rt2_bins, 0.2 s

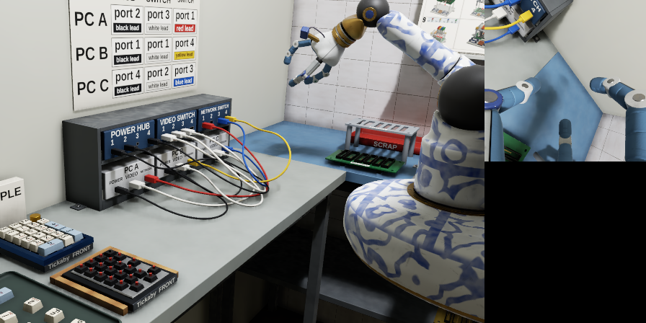R 530 -310 238, 74 -7 -67, 26 -89 38, 70, tips 0 -43 147, 37 21 147, -37 21 147. Base. Camera -35 862 383, 50 -82 -29, -84 -54 6

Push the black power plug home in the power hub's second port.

1 128 128 128 128 128 128 129 128 128 128 128 128 128 128 128 128 128 128 128
